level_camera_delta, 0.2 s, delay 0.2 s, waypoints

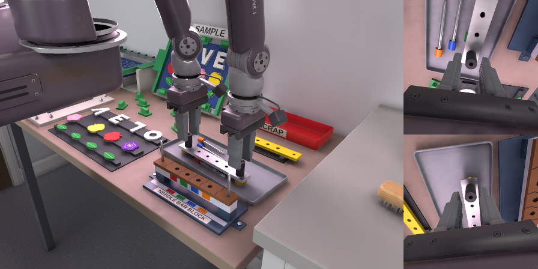R 88 390 607, 0 100 0, -66 0 -75, 32. L -31 391 730, 0 100 0, -66 0 -75, 32. Base. Camera 1239, 0 48 88, 100 -1 0

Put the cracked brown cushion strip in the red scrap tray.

R492428484500498500508 L490427482500500499508 B501501500
